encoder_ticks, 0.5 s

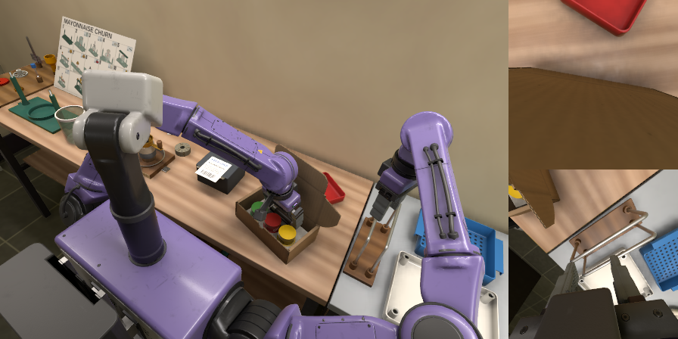R joints 162 54 44 93 -3 -135 8, 440 -343 203, 0 0 -100, 94 -35 0, 49. L joints 152 -8 58 96 -21 -63 78, 409 -117 47, 28 -7 -96, -24 -97 0, 94. Torso joints 574. Base. Camera -111 -313 721, 63 37 -69, 56 -83 6
3891,2659,2544,3102,2013,514,2140,49,3778,1952,2708,3143,1810,1330,2940,94,574,0,0,2048

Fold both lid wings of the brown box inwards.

3889,2657,2545,3100,2013,516,2139,49,3815,2082,2729,3178,1877,1196,2921,94,574,0,0,2048
